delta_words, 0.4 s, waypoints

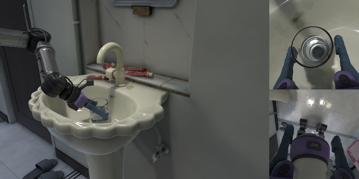R -514 88 410, 0 100 0, -63 0 -78, 100. L -149 430 824, 64 66 38, 50 1 -87, 100. Camera 1164, 0 39 92, 100 1 0

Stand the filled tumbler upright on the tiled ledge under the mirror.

R right 0 L right 0 close 39
